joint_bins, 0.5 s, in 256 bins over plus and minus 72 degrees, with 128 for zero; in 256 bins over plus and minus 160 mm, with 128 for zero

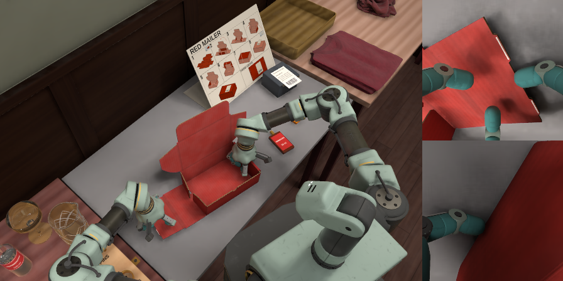R joints 87 31 -112 96 -117 78 134, 499 -159 0, 0 1 -100, 0 100 1, 12, tips 0 -17 133, 8 6 130, -13 7 130. L joints 82 49 -102 106 -114 74 129, 469 207 23, 1 -23 -97, -4 97 -23, 45, tips 0 33 134, 26 -15 132, -26 -15 133. Torso joints 332. Base. Camera -65 337 1185, 50 -32 -81, -54 -84 0

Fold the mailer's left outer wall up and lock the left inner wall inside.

128 128 128 128 128 128 128 25 128 128 128 128 128 128 128 128 128 135 122 131 132 129 136 134 76 128 126 127 128 128 128 128 128 128 128 128 128 128
